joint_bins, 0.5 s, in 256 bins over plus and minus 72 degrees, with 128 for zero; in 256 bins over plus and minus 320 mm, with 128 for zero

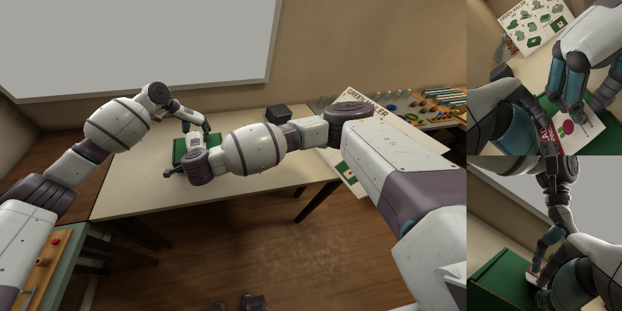R joints 93 27 -101 121 4 -92 100, 653 64 110, 45 1 -89, 89 1 45, 6, tips 22 48 152, 30 73 154, 6 74 155. L joints 76 32 -55 85 87 -77 -48, 742 59 100, 0 1 -100, -3 100 1, 26, tips 26 -36 153, 30 -82 154, 6 -82 154. Torso joints 504. Base. Head -10 50. Camera 174 -14 619, 63 -11 -77, -17 -98 0

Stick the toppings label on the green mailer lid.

130 140 125 150 126 119 130 22 128 127 128 128 129 128 128 129 128 128 128 128 128 128 128 128 61 128 128 128 128 128 128 128 128 128 128 128 128 128 128 128
